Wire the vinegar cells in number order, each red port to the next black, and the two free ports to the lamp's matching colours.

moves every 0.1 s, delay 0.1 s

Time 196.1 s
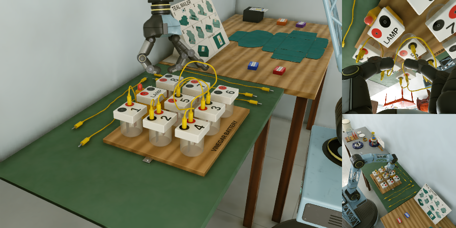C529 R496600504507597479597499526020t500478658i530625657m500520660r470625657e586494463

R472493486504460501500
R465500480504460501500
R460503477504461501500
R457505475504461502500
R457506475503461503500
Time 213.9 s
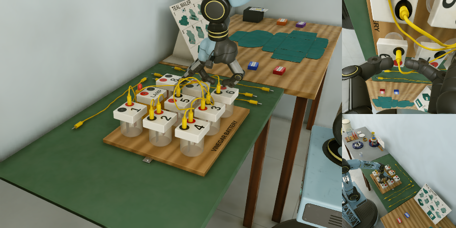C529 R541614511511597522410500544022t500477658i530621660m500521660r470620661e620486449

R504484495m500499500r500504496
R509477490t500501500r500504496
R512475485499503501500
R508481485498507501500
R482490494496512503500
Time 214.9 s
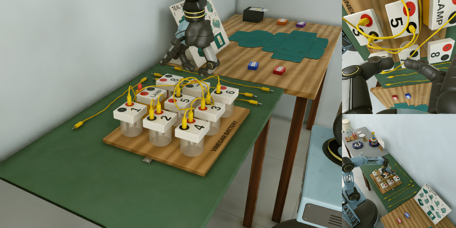C529 R519603508507599510431498572020t500477658i530621660m500520660r470621660e612487453

R436502512497519507500e458512527
R440504511498518507500
R455510508499514506500r500505496
R471515504499508505500
R487511502
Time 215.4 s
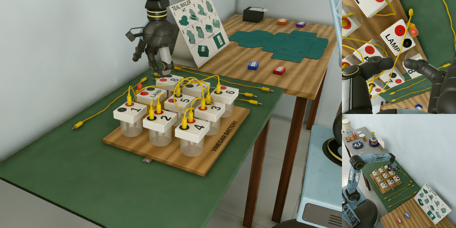C529 R489607513499600504456496590020t500477658i530621660m500520660r470624658e588494466

R496504501500501502500r500501499
hold
hold
R500508501
R501517500
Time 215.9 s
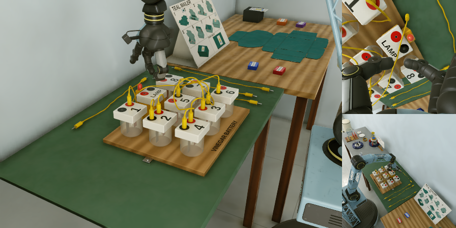C529 R488609513498600504457495590020t500477658i530621660m500520660r470625656e587494467

R501523500
R500524500
R500521500
R500515500
R501508500
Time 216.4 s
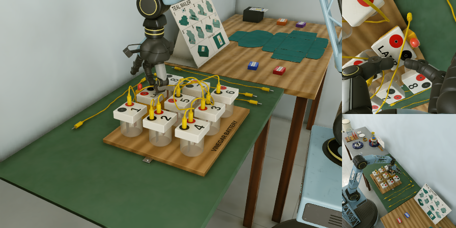C529 R488619513498600504457495590020t500477658i530621660m500520660r470625657e583496469

hold
hold
hold
Rt500503500i500503497m500496500
Rt500505500m500495500
Rm500495500
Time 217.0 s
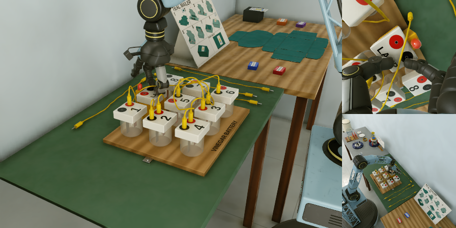C529 R488620513498600504457495590015t500479658i530621660m500518660r470625657e583496469

Rt500504500m500495500
Rt500504500m500495500
Rm500495500
Rt500504500m500495500
Rt500504500m500495500
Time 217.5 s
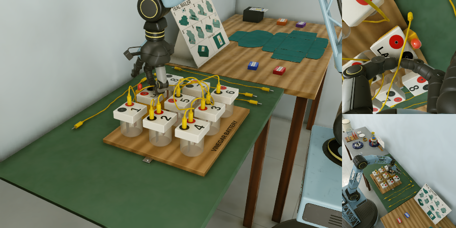C529 R488620513498600504457495590004t500484658i530620661m500512660r470625657e583496469

Rt500504500m500495500
Rt500505499m500494499
Rt500505499m500494499
Rt500503498m500495497r500499501
Rt500506496i500501499m500490494r500495504
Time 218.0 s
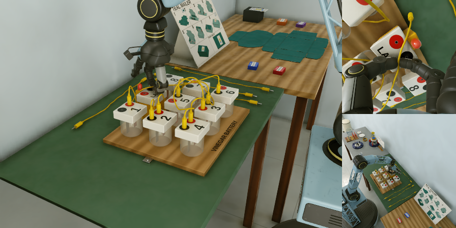C529 R488620513498600504457495590000t500487659i530620661m500509662r470625657e583496469

Rt500509494i500497502m500485491r500493506
R500495500t500510494i500494505m500484491r500493506
R500485500i500493505m500485491r500492506
R500476500i500495503r500492506
R500472500i500496503r500492506
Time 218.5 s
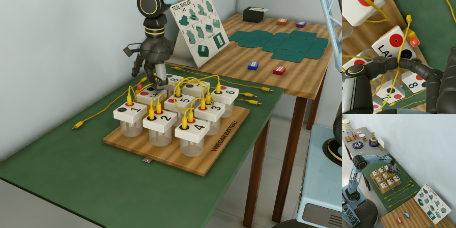C529 R488615513498600504457495590000t500487658i530611668m500508660r470614665e585495468

R500472500i500494504r500492505
R500474500i500493504r500492505
R500481500i500497502r500492505
R499490500i500498501r500492504
Ri500497501
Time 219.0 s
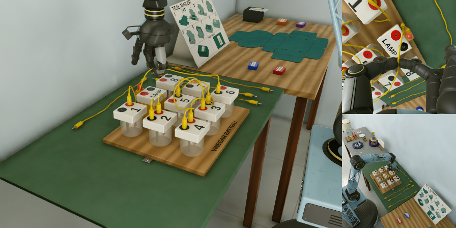C529 R488604513497600505457495590000t500487658i530606672m500508660r470603673e589494466

Ri500498501r500496502
Ri500497501r500495502
Ri500496502r500495502
Ri500496502
R501494500500501500500i500496502
R501483500499502500500i500497501
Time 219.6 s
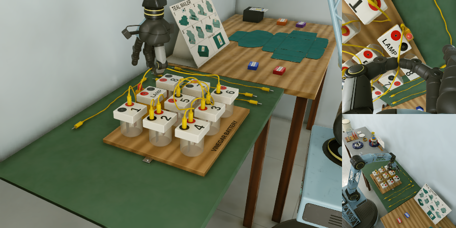C529 R488604513498600504457495590000t500487658i530599675m500508660r470595676e589494466

R500471500499503499500i500497501
R499465501498504499500i500497501
R501463502498505499500
R506462505497508499500
R512466509498513499500
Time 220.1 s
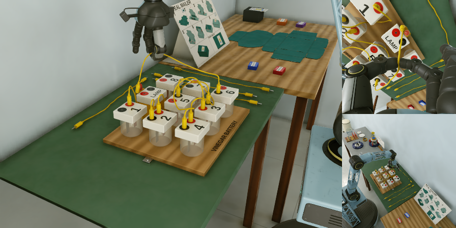C529 R488590514499600502462497593000t500487658i530595676m500508660r470595676e591493465

R520472516499520499500
R527478520499525499500
R532483523499528500500
R534488524500529500500
R534491525500529500500
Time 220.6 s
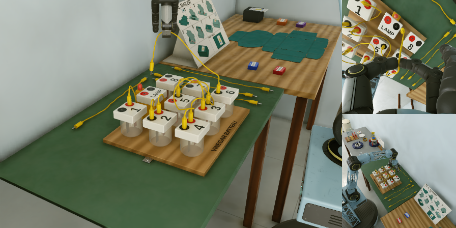C529 R500576522500600500499500600000t500487658i530595676m500508660r470595676e598490463

R534495526500528499500
R535499526500527499500
R535502526500525499500
R535504526500524500500
R533506526500524500500
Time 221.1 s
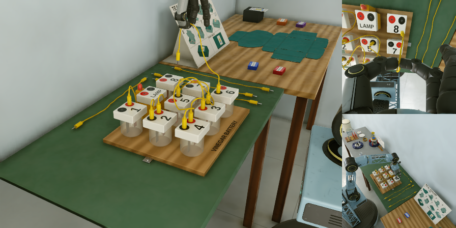C529 R518574535500600500547500588000t500487658i530595676m500508660r470595676e605489461

R534506526500524500500
R534506525500524499500
R534508524500524499500
R532510524501523499500
R531513522501522500500
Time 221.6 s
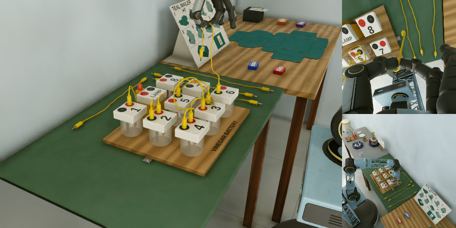C529 R537578550500600499583500556000t500487658i530595676m500508660r470595676e610488462

R529517520500520500500
R527519517500518500500
R524522515500517499500
R524523514501516499500
R523524513501516500500
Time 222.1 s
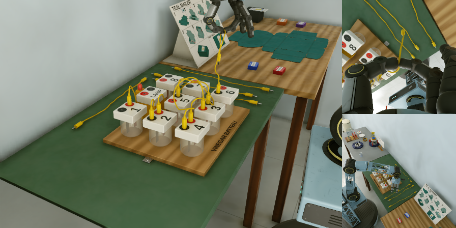C529 R552587560500600499597500524000t500487658i530595676m500508660r470595676e610488465

R522524513501516500500
R521525512500515500500
R519526511500513499500
R516526508500512499500
R510526504501509500500
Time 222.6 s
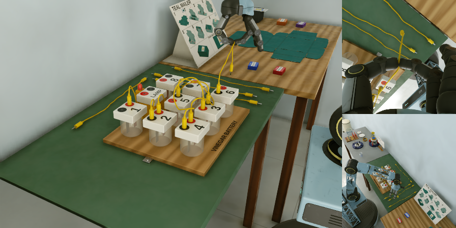C529 R562601566500600500600500497000t500487658i530595676m500508660r470595676e608490469

R505527499501506500500
R502526497500504500500
R500525493500503499500
R499524489500502498500
R497522484500501498500
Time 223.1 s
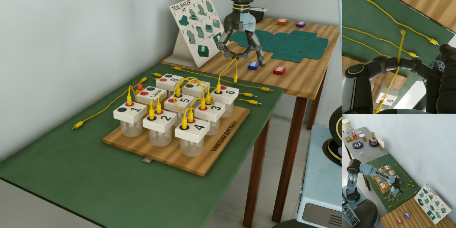C529 R564615565501600500599499487000t500487658i530595676m500508660r470595676e605491472

R497522482500500498500
R497521481500500497500
R497521481499500497500e498501501
R496521481499500497500
R497521482500500497500
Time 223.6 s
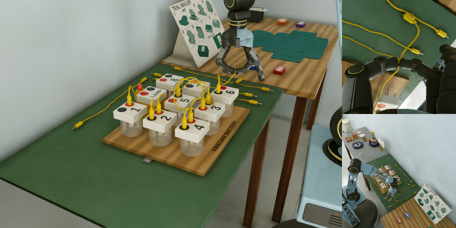C529 R563626555506600499599494487000t500487658i530595676m500508660r470595676e603491472

R496520482500500497500
R497519483499500497500
R498514487
R499507493500500499500
hold
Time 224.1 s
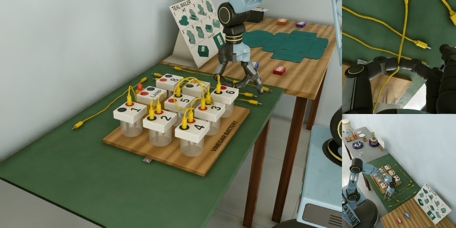C529 R561635548510599499599490487000t500487658i530595676m500508660r470595676e600492472

hold
hold
hold
hold
Rt500507496i500502499m500488493r500503499
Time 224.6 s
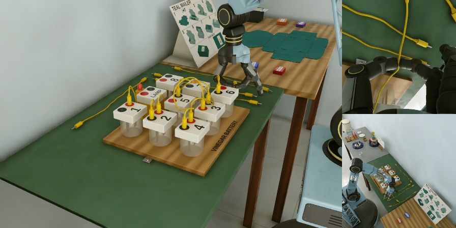C529 R561636547510599499599490487000t500487658i530595676m500508660r470595676e599492472

Rt500501497i500514493m500497496r500514493
Rt500493499i500524486m500508499r500519489
Rt500491500i500522486m500512500r500521487
Rt500490501i500518487m500513501r500518487
Rt500494501i500506494m500508501r500513490
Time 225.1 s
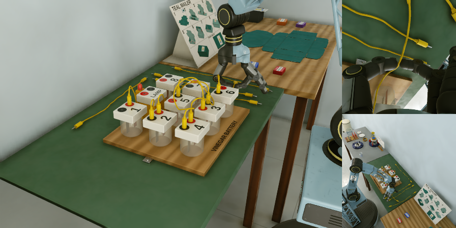C529 R561636547510599499599490487011t500482657i530618663m500516659r470615665e599492472

Ri500505496m500503500
Ri500505496
R500496502i500503497m500499500
R501489506i500504496
R502485513t500501500
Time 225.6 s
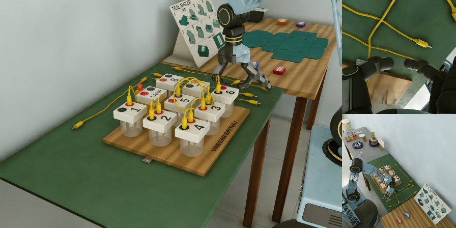C529 R561634548510599499599490487020t500477658i530622659m500520660r470625657e600492472

R502486519
R501492524
R502499527500500499500
R503503530
R503504530500501499500
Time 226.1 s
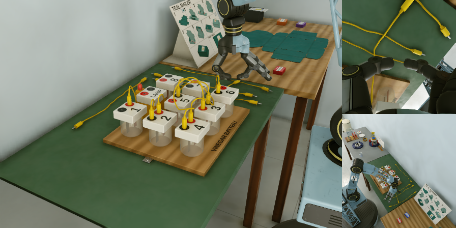C529 R562630558511599499599489487019t500478658i530625657m500520660r470625657e598493475

R503504528
R502505525
R501503518
R501501509
hold
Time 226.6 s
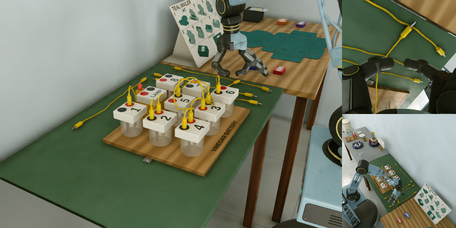C529 R563632571512599498598488486019t500478658i530625657m500520660r470625657e592497484

hold
hold
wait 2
R500500499
hold
hold
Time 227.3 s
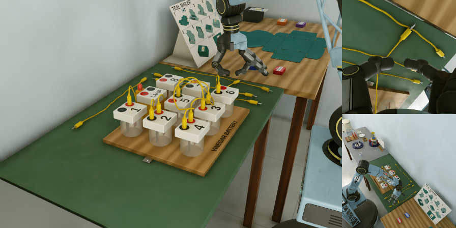C529 R564632571512599499598488486019t500478658i530625657m500520660r470625657e592497484

hold
R502500506500507499500
R505499513500515499500
R509499521499523500500
R512498524500527501500
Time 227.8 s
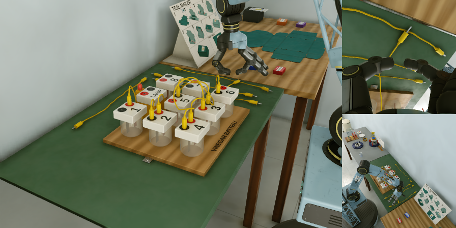C529 R565632575512599497595487472019t500478658i530625657m500520660r470625657e591499486

R511499523500525500500
R508499517500518500500
R504500509500510500500
hold
hold
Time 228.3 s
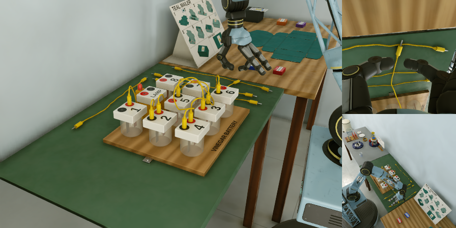C529 R569631583510599493581488443019t500478658i530625657m500520660r470625657e587502493

R501509499t500499500m500501500e502501504
R503519498
R504527498
R503527498t500499500
R503523498
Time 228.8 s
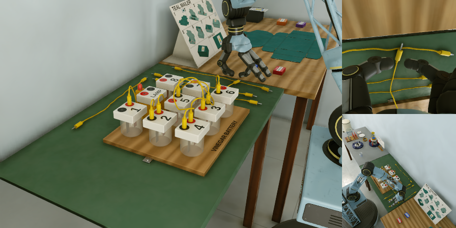C529 R570640583510599493581488443020t500477658i530625657m500521660r470625657e587504495

R502516499
R501508499
R500503500
hold
hold
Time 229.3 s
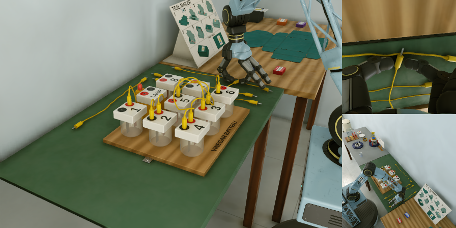C529 R570645582510599493581488443020t500477657i530625657m500521660r470625657e585506498

Rt500503501m500497500
Rt500504501m500495500
Rt500504501
Rt500504501m500495500
Rm500495500
Rt500503500m500495500
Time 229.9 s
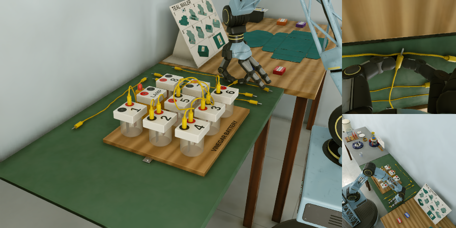C529 R570645582510599493581488443010t500482658i530625657m500515660r470625657e585506498

Rt500499500m500499500
Rt500501498i500498502m500496497r500498501
Rt500504497i500493506m500491494r500495505
Rt500507496m500488492r500493506
R500499500t500506497i500492506m500491495r500492506
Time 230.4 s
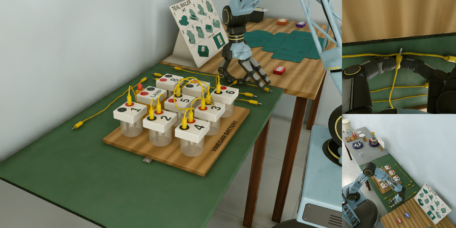C529 R571645582510599493581488443006t500483656i530620661m500512658r470621660e585506498

R500497500t500506498i500492506m500490496r500492506
R499490500t500507497i500492506r500492506
R498481500500498500500i500492505m500489495r500492505
R496468499501490501500t500508497i500492505m500488494r500492505
R493454495501478502500i500492505r500492505
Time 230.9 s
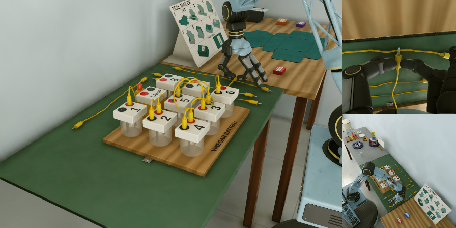C529 R570638582510599494584488448005t500483657i530608669m500512659r470608669e587503494

R491444491501469503500i500492505r500492505
R491442490501465503500t500508496i500492505m500487493r500492505
R491442490501464504500i500493504r500493503
R491441490500464504500
R491442490499465503500
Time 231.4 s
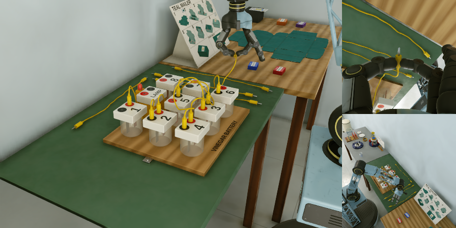C529 R565608577505600501600495506005t500484658i530598675m500512660r470597675e602493478

R490445489499466503500r500497501
R490446486498466503500
R490446481498465502500
R489447477498465501500
R488449471499465501500
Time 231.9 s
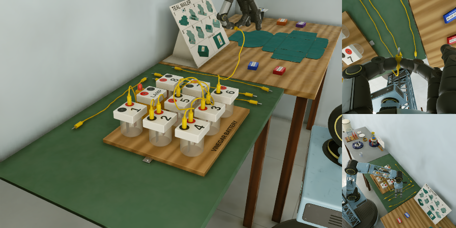C529 R560579569500600501577499564005t500484658i530597676m500512660r470595676e612489467

R488453466499465500500
R487456461499465500500
R487467459499465499500
R488488462500464496500
R490512467501463492500
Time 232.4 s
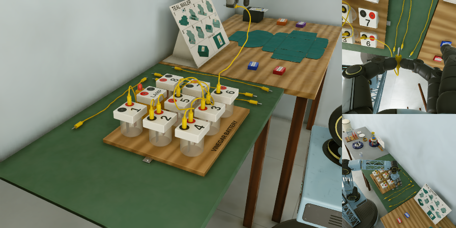C529 R554560551501600501529499596005t500484658i530597676m500512660r470595676e619487456

R493535475502464488500
R496548481504465486500
R497555484507466487500
R497557484509466488500
R499558484511466489500
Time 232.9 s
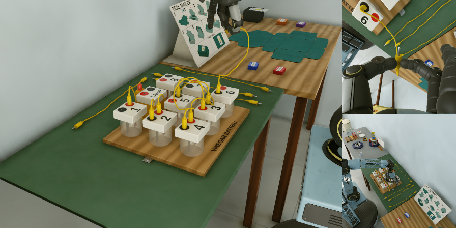C529 R552584539519596518458491590005t500484658i530597676m500512660r470595676e620486451

R499558485512467491500
R500557484513468493500
R500552485513471495500
R500541488511477497500
R500527492507484499500
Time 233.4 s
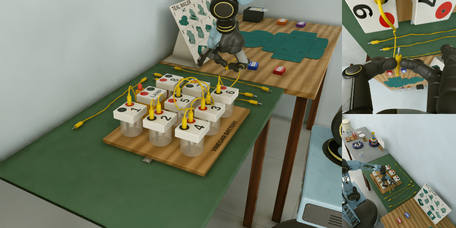C529 R551612533514587548417484553005t500484658i530597676m500512660r470595676e622486448

R500513496
R500504499501498501500
hold
hold
R500509501
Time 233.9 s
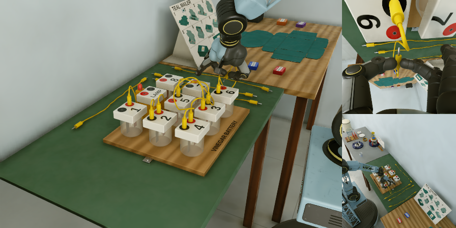C529 R551615532510585551413482546005t500484658i530597676m500512660r470595676e622486448

R500517500
R499516498
R498507495
R497498493
R496492491
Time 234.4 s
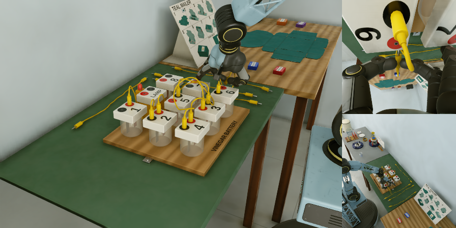C529 R550620531511585551414482547005t500484658i530597676m500512660r470595676e619486450

R495489489
R494489488
R495491489
R496493490
R495496490t500509495m500486492
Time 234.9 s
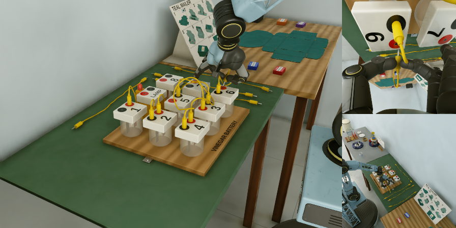C529 R548615525510585552413482547005t500484658i530597676m500512661r470595676e623486447

R495497491
R497495495
R500493499
R501490501
R501487502
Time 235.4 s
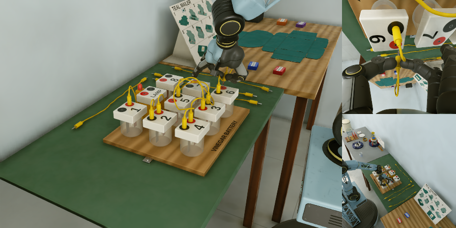C529 R547613523510585551413482546005t500484658i530597676m500512661r470595676e624486446

R500481501499503499500
R499474501499506499500
R498464500500509499500
R495457498500512499500
R485458493499518498500
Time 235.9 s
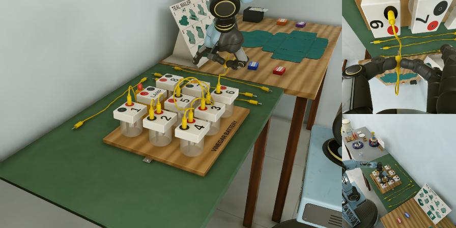C529 R547599523516585550418483555005t500484658i530597676m500512661r470595676e627486444

R475466488498523497500
R465482483497526497500
R459496479497527497500
R456506477497526497500
R457511477497525497500
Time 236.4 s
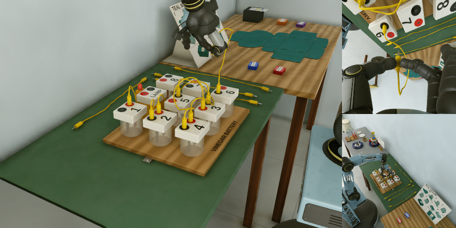C529 R529588513539586532451489587005t500484658i530597676m500512661r470595676e605488455

R458512477497525498500
R458514478496525499500
R459516478496525499500
R461519479496526499500
R466527482496527500500
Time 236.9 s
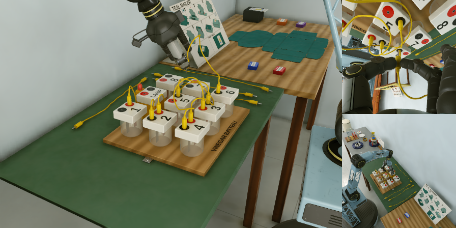C529 R511594502549586510489495599005t500484658i530597676m500512661r470595676e584495464

R474534487497527501500
R485534493497522501500
R494529497498516501500
R500517500499509501500
R501507500499503501500
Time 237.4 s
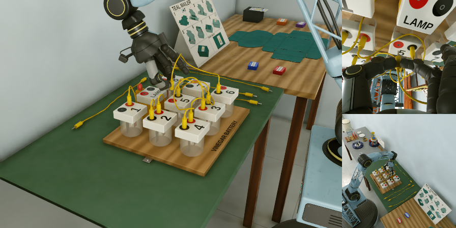C529 R501610496549586487528499596005t500484658i530597676m500512661r470595676e568504471

hold
hold
hold
R501504500500500499500
R501508499501500497500
R501510499501500497500
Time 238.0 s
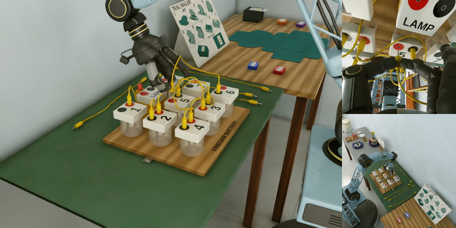C529 R501611496549586486528500596005t500484658i530597676m500512661r470595676e567505471

R501508499
R501507501500500499500
R500506500
R500504500
hold
